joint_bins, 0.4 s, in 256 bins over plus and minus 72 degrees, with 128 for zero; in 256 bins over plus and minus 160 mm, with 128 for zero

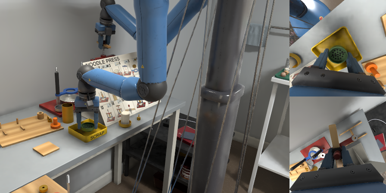R joints -11 30 92 -7 -112 -153, 619 -137 283, 20 -7 -98, -33 -94 0, 27. L joints 0 -14 105 0 -91 -45, 347 214 38, 0 0 -100, 70 71 0, 58. Torso joints 792. Base. Camera -467 909 595, 56 -74 -37, -78 -62 6

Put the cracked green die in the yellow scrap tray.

128 128 128 128 128 128 0 128 129 123 128 132 128 189 128 128 128 128
